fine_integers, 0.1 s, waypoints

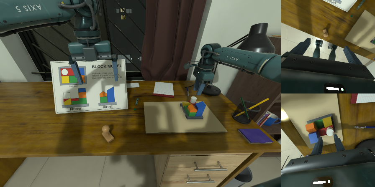R 544 -434 888, 0 0 -100, 97 -24 0, 36. L 493 49 1036, 0 0 -100, 0 -100 0, 110. Base. Camera 116 -19 1209, 81 -18 -56, -22 -98 0
54402,-43362,88815,24749,19301,-38,3620,49335,4898,103568,-31412,-5,-3,11000,0,0,0

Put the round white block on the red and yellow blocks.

49942,-41549,93804,24693,19263,-65,7620,49311,4889,103585,-31413,-3,-11,11000,15,13,5
